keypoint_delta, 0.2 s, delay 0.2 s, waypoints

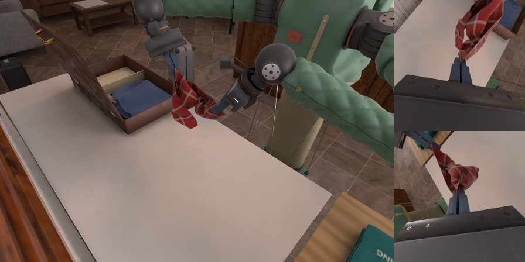R -56 366 671, 40 81 -42, -90 25 -36, 2. L 63 406 545, -55 79 26, 43 0 90, 2. Base. Camera 736, 1 67 74, 100 -1 0

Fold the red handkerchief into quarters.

R487542514519471475529468474 L474450497556532483555532493 B500500500
